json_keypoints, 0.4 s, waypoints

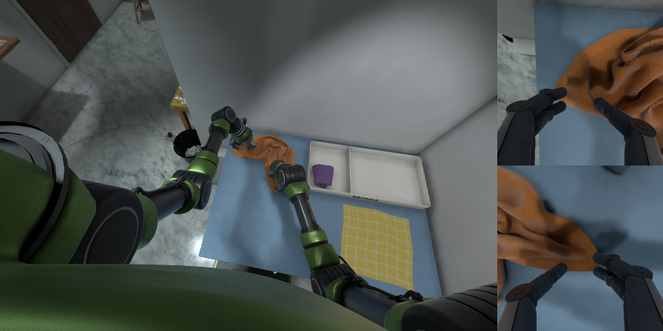R 487 -7 47, 3 0 -100, -80 -60 -2, 37, tips 0 -28 146, 12 27 147, -12 27 147. L 621 183 57, 11 2 -99, 6 -100 -1, 39, tips 0 29 145, 12 -28 147, -12 -28 146. Base. Head 15 63. Camera 94 17 941, 44 12 -89, 26 -97 0
{"right": {"points": [483.7, -6.6, 166.9, 509.9, 9.8, 47.5, 463.9, -24.2, 46.4], "thumb": [0.0, -27.7, 145.7], "index": [11.5, 26.6, 146.8], "middle": [-11.5, 26.6, 147.0]}, "left": {"points": [608.4, 181.5, 176.5, 622.7, 153.7, 56.9, 619.4, 213.0, 57.5], "thumb": [0.0, 28.8, 145.3], "index": [11.5, -27.5, 146.6], "middle": [-11.5, -27.7, 146.3]}, "base": [0.0, 0.0, 0.000], "head": [0.262, 1.098]}

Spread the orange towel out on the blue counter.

{"right": {"points": [490.9, 0.8, 137.6, 514.0, 16.2, 17.1, 465.3, -18.7, 18.2], "thumb": [0.0, -28.7, 145.6], "index": [11.5, 27.2, 146.8], "middle": [-11.5, 27.3, 147.0]}, "left": {"points": [615.1, 191.3, 138.9, 626.0, 166.9, 18.7, 620.7, 221.6, 19.7], "thumb": [0.0, 25.5, 145.5], "index": [11.5, -25.2, 146.9], "middle": [-11.5, -25.4, 146.1]}, "base": [0.0, 0.1, 0.000]}
